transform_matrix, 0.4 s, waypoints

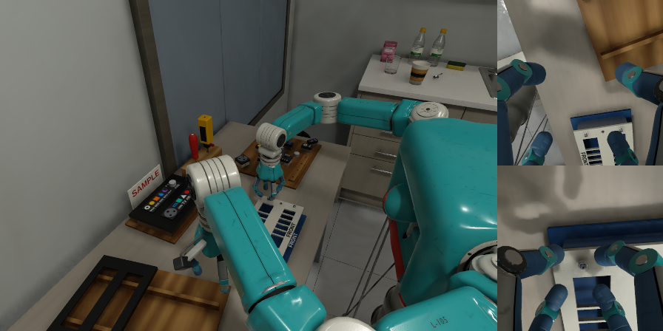R 480 -155 82, 0 -1 -100, -50 86 -1, 37, tips 0 -26 124, 25 0 124, 0 25 123, -25 0 123. L 492 270 247, -1 -1 -100, 91 40 -1, 76, tips 0 45 123, 44 0 123, 0 -45 123, -44 0 123. Base. Camera 349 615 757, 20 -78 -59, -97 -25 0
right matrix: -0.864 -0.504 0.004 0.480 -0.504 0.864 -0.005 -0.155 -0.001 -0.007 -1.000 0.082; gripper: 0.037; thumb: 0.000 -0.026 0.124; index: 0.025 0.000 0.124; middle: 0.000 0.025 0.123; ring: -0.025 0.000 0.123
left matrix: -0.404 0.915 -0.008 0.492 0.915 0.404 -0.007 0.270 -0.003 -0.010 -1.000 0.247; gripper: 0.076; thumb: 0.000 0.045 0.123; index: 0.044 0.000 0.123; middle: 0.000 -0.045 0.123; ring: -0.044 0.000 0.123
base: 0.000 0.000 0.000

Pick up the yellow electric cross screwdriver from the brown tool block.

right matrix: -0.864 -0.503 0.003 0.518 -0.503 0.864 -0.006 -0.269 0.000 -0.006 -1.000 0.175; gripper: 0.055; thumb: 0.000 -0.034 0.124; index: 0.034 0.000 0.123; middle: 0.000 0.035 0.123; ring: -0.035 0.000 0.123
left matrix: -0.404 0.915 -0.007 0.491 0.915 0.404 -0.007 0.270 -0.003 -0.010 -1.000 0.247; thumb: 0.000 0.044 0.123; ring: -0.045 0.000 0.123
